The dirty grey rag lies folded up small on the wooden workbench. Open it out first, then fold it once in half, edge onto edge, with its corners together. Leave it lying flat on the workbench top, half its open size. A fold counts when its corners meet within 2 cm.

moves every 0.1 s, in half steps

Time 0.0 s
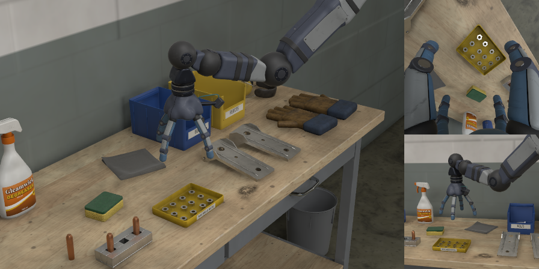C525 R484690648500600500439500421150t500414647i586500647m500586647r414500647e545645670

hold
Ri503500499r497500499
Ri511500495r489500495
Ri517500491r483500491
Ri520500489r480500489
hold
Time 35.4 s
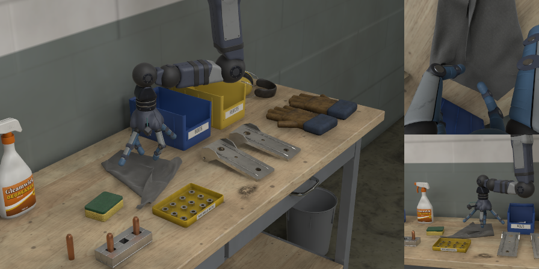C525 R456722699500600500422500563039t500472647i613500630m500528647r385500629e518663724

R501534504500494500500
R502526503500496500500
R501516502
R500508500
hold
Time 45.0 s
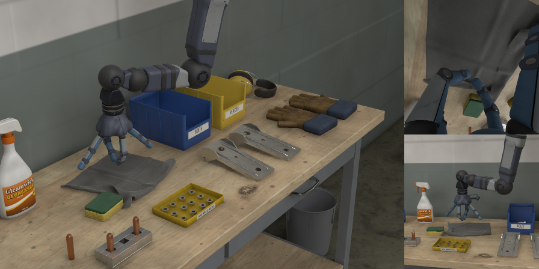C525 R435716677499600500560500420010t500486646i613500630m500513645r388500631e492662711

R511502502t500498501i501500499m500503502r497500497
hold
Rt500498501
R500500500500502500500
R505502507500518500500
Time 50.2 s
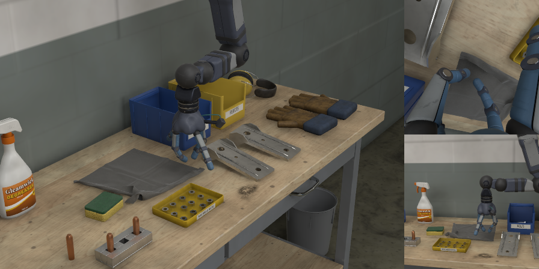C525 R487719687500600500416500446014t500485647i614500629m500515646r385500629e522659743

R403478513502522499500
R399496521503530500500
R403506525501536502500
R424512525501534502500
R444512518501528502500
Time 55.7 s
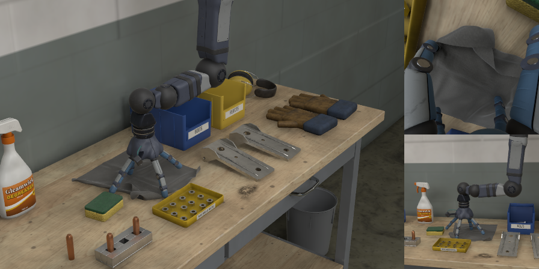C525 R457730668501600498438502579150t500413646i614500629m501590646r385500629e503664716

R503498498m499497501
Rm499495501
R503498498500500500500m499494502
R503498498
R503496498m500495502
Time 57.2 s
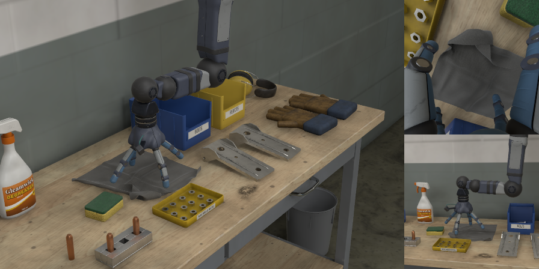C525 R458721667500600500438500578150t500414646i614500629m500584647r385500629e503664716

R500500500
R498498501500498500500t500503500m500499499
R495496503500486500500t500506500m500495500
R490492507500472500500t500509500m500492500
R485488510500460500500t500510500m500490500
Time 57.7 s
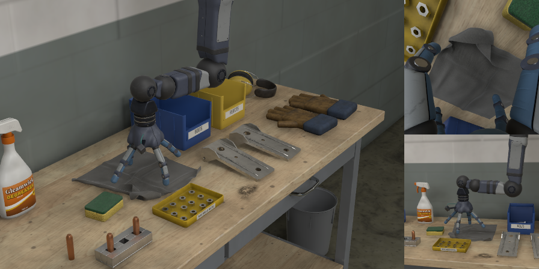C525 R457720668500600500432500574148t500418646i614500629m500583647r385500629e503664716

R482486513500454500500t500510500m500489500
R482488513500450500500t500508500m500489499
R484490512501448502500t500506500m500489500
R484494512501448502500t500505500m500489500
R484496512502450499500t500505500m500489500
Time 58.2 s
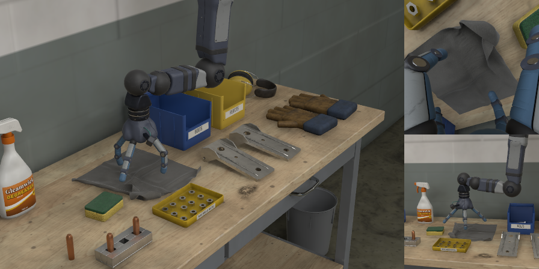C525 R452717671500600500405500532116t500432647i614500629m500565647r385500629e502664716

R484498512502450499500t500506500m500488500
R484500512500450500500t500508500m500488500
R485504513500450500500t500508500m500488500
R485504510500448500500t500508500m500488500
R484502509500448500500t500508500m500488500
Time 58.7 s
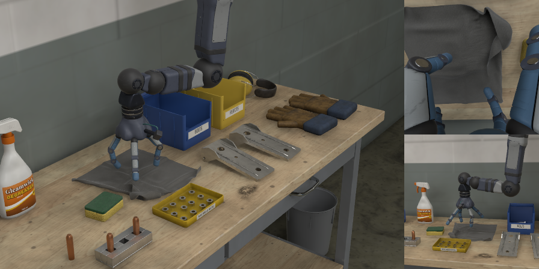C525 R448717675500600500401500485089t500443647i614500629m500548647r385500629e500663715

R484502509501450502500t500508500m500488500
R485504510501450502500t500508500m500488500
R487506509500448500500t500509500m500495500
R487506509500448500500t500510500m500495500
R489506508500450500500t500511500
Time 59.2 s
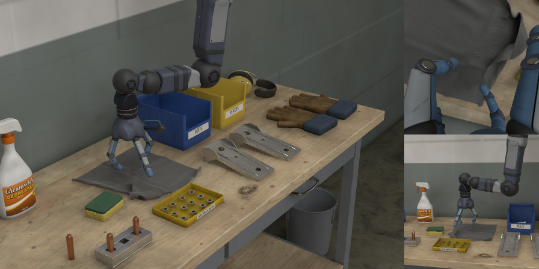C525 R444718677500600500419500441063t500456647i614500629m500535647r385500629e499663714

R490508507500450500500t500511500
R490512507500450500500t500503499i499500501m500494498r501500501
R491516509500450500500t500501500i500500499m501500500r500500501
R490516507500450500500t500502500m500501500
R492514506501458502500t500504499i499500500m500497499r501500501
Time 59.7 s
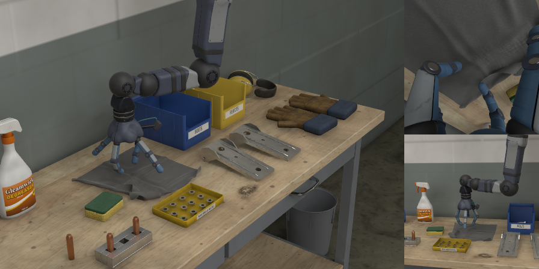C525 R441722679500600500455500411052t500464646i613500630m500532646r385500629e498663714

R495510503501472502500t500501500i501500499m500501500r501500500
R500506503500486500500t500501500m500499500r499500499
Ri500500501m500503501
Ri500500501
R500500500500500500500i500500501r497500497
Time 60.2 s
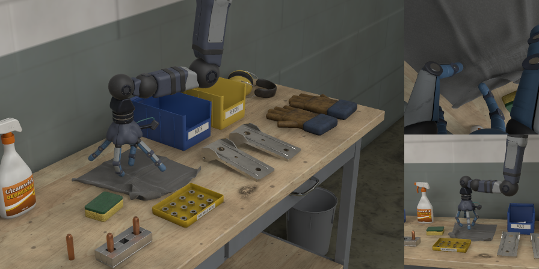C525 R441723680500600500468500405049t500467646i615500629m500532646r387500631e498663714

hold
hold
R499516498496500501500i501500499r497500497
R500532500492500503500
R501530502494500502500
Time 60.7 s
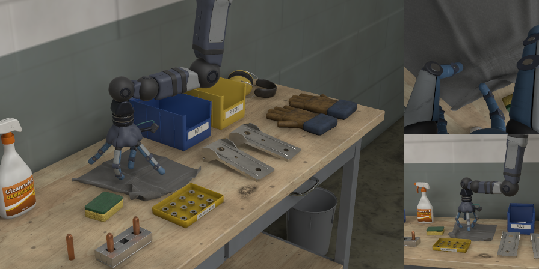C525 R440726679499600497468497405050t500467646i613500630m500533647r388500632e499663715

R501520502
R500512500
R501508502
R500506500
R500504500
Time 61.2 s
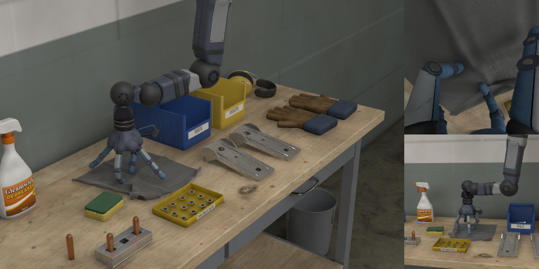C525 R441729680499600496468496405049t500468646i613500630m500533647r388500632e498663714

Rt500498502m500498500r497500498
Rt500502501i500500499m499493498r499500499
Rt500506499i497500503m499487496r502500502
Rt500507499i496500503m499486496r505500504
R502498499500500500500t500503501i499500500m500494499r503500502
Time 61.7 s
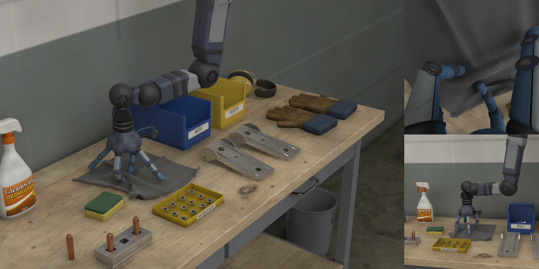C525 R440731680500600497468498405032t500474641i610500633m500522642r389500632e498663713

Rt500494504i503500498m500507503r499500499
Rt500489506i506500495m500515505r495500496
Rt500488506m500516505r495500496
Rt500487505m500515504
Rt500486505m500513503
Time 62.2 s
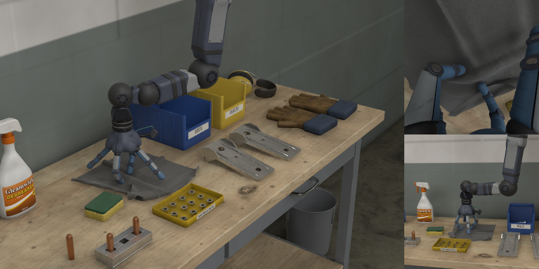C525 R440730679500600497468497405042t500472644i615500629m500530645r386500630e498663713

Rt500486504m500511502
Rt500486504
Rt500486504
Rt500486504
Rt500486504m500503501
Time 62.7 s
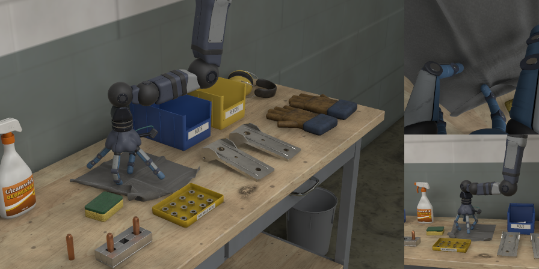C525 R440729679500600497468497405055t500468646i615500629m500539647r386500630e498663713

Rt500484504
R502502503499500498500t500479503m500507501
R499498498496500498500t500474502m500511500
R499498496495500496500t500469501m499516500
R503500498t500469499
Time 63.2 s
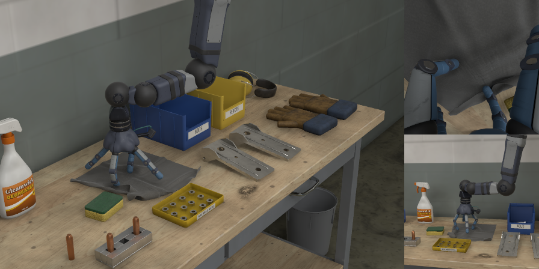C525 R438729678501600496468497405078t500453646i615500629m500547647r386500630e495663711

R504500502t500471497m500508499
R505500507t500473497m500507500
R506496508t500476497m500508500
R506494505t500479497m500513500
R501494502498500501500t500484497m500518499
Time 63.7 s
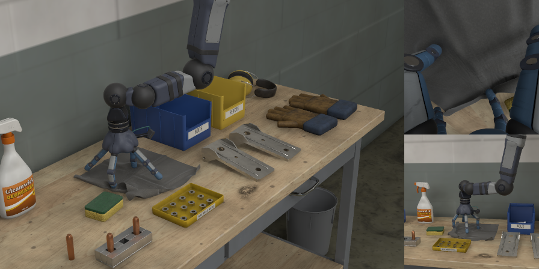C525 R438730678502600496468497405125t500418643i615500629m500559647r386500630e494662710

R497496495t500501502m500519498
R496498498t500509504m500513499
R496498498t500508504m500509500
R496498498t500501503m500508501
R496498498t500495502m500509501
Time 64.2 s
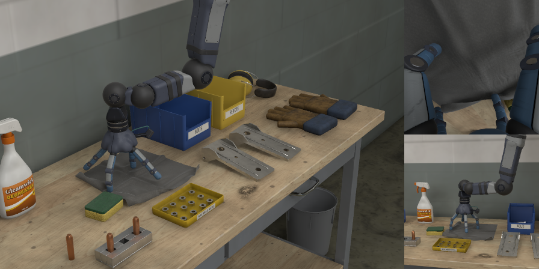C525 R437729677501600496468496405143t500419646i615500629m500579646r386500630e493662709

R496500498t500493501
R496500498
R499500498t500497499m500501500
R500498500
R500496503498500501500
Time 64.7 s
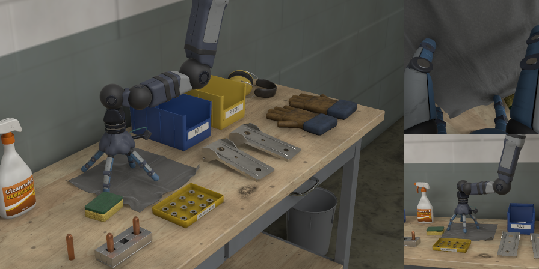C525 R436730675502600497467498405150t500409645i615500629m500586646r386500630e491662708

R500494503t500504501
R500492503t500505502
R498490501t500507503m500499500
R498490501497498502500t500508504
R499490498t500510505
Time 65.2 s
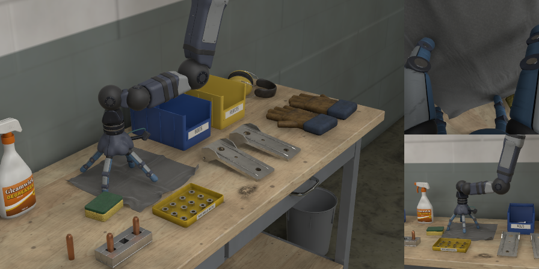C525 R435730675502600497467498406150t500408644i615500629m500586646r386500630e490661707

R499490498t500511505m499500501
R497490500t500512505
Rt500513505
Rt500514505
Rt500515505m499498500
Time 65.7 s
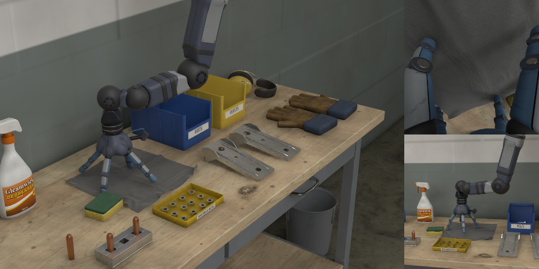C525 R434730675502600498467499406150t500409645i615500629m500587647r386500630e490661707

Rt500515505
R503492500t500516505
R503490500t500515505
R502484499t500508503m499495501
R503474500498500504500t500505502m499492501
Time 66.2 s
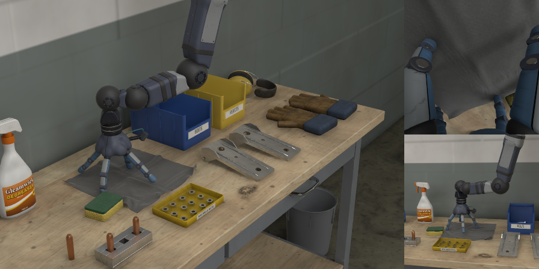C525 R434730674502600498468499405150t500412646i615500629m500584646r386500630e489661706

R507464503501500504500m499489500
R507462507501500504500t500499500m500489500
R514462502500506503500m500489500
R530460508500514500500m500489500
R549458514500522500500m500489500
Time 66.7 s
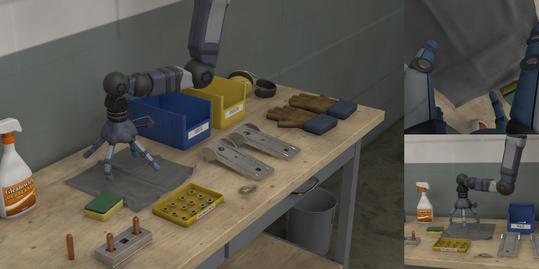C525 R439719676500600500461500408138t500414647i615500629m500567647r386500630e494663712

R566462517500530500500m500489500
R580474519499536498500m500489500
R584488518499542498500m500488500
R586496520500544497500m500488500
R586498520502544499500m500488500
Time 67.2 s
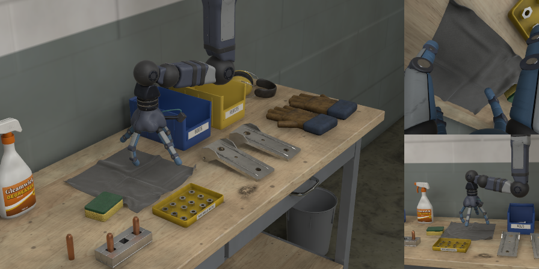C525 R458714680500600500433500425123t500414647i615500629m500553647r386500630e510664722

R585500523500542500500m500488500
R586504524499542498500m500488500
R584510528499540498500m500488500
R579514527499538498500m500488500
R566516524499532498500m500488500
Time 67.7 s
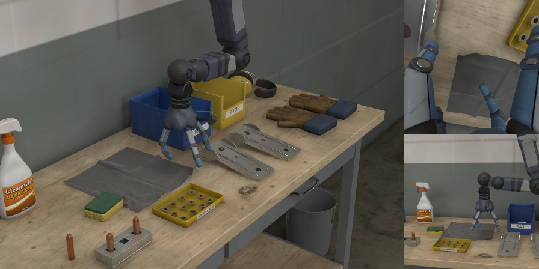C525 R481715687500600500410500456106t500414647i615500629m500536647r386500630e522660740

R547512518500522500500t500508501m500496499
R524508510500512500500t500515502i497500502m500491497r502500501
R510504503t500507500i499500500m500498500r500500499
R502500499t500505499m500497501
Rt500504498i502500498
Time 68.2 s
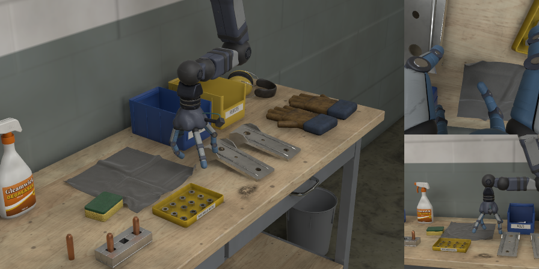C525 R488717690500600500406499466087t500425647i613500630m500527647r390500633e523657747

Rt500508499
Rt500510500i501500500m500499500
Rt500511500
Rt500511500
Rt500511500
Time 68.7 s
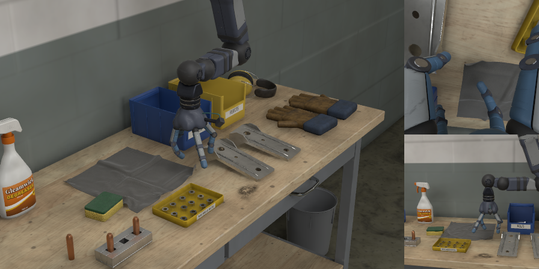C525 R488717690500600500406500466070t500440647i615500629m500527647r390500633e523657747

Rt500511500
Rt500512500
Rt500512500
Rt500512500
Rt500511500
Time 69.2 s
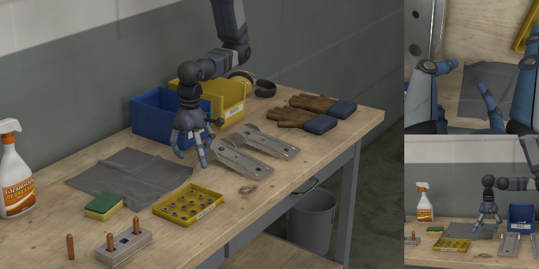C525 R488717690500600500406500466052t500458647i615500629m500527647r390500633e523657747

Rt500511500
Rt500511500
Rt500509500m500499500
Rt500504498i499500501m500493497r496500497
Rt500500499i499500500m500499500r496500496
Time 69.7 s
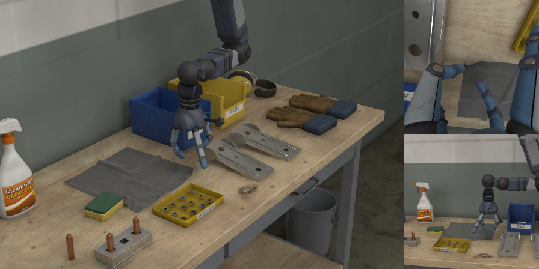C525 R488717690500600500406500466038t500471647i614500629m500525646r390500633e523657747

R503514500500504500500t500503500i500500499m500501500r496500496
R506534501500512500500t500504499i500500499m500498499r498500498
R508546501500518500500t500508498i499500501m500491496r504500503
R510548500499518498500t500510496i497500503m500485493r506500505e473498514
R507540500499514498500t500498501i504500496m500503501r499500499e448500517
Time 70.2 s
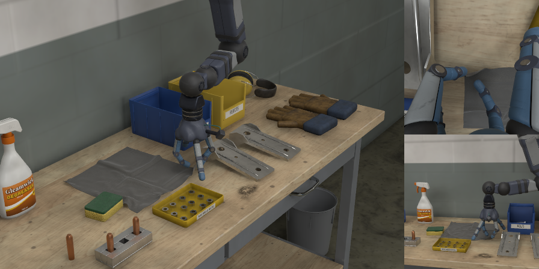C525 R490727690501600500403501478019t500479644i609500634m500515642r390500633e521657748

R501524502500506500500t500496503i504500496m500509504e438504510
R500510500t500495503i506500495e451504501
R501506502e473502497
Re489502498
hold
